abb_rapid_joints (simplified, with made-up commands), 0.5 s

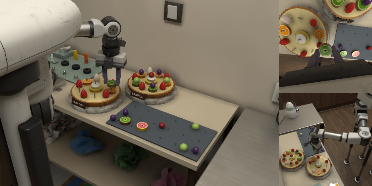R joints -65 96 90 102 84 89 124, 732 123 124, 0 0 -100, 34 -94 0, 41. Torso joints 680. Base. Camera -147 -550 729, 73 45 -51, 54 -84 3
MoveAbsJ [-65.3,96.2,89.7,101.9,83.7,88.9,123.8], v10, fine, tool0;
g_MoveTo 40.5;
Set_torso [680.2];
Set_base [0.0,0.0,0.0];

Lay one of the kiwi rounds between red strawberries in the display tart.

MoveAbsJ [-78.0,95.9,89.5,99.8,83.9,89.5,138.5], v300, fine, tool0;
g_MoveTo 27.6;
Set_base [0.1,0.1,0.0];
